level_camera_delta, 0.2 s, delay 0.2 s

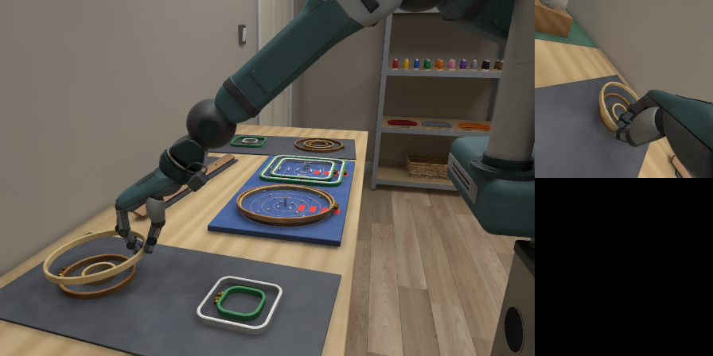R -206 333 594, -3 100 0, -100 -3 1, 1, tips 15 41 124, 21 56 126, 4 57 125. Base. Camera 400, 0 34 94, 100 0 0

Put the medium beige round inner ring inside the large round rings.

R497459500500500502499t501510497i500493498m500496498 B500500500
